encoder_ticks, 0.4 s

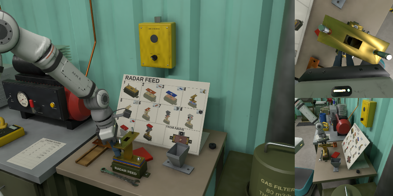R joints -3 21 120 -18 31 -119, 537 -12 74, 18 -15 -97, -68 -73 -1, 12. Torso joints 424. Camera 68 -677 612, 64 67 -38, 71 -71 -5
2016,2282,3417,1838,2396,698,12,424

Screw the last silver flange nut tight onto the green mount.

2004,2300,3386,1826,2458,929,0,424
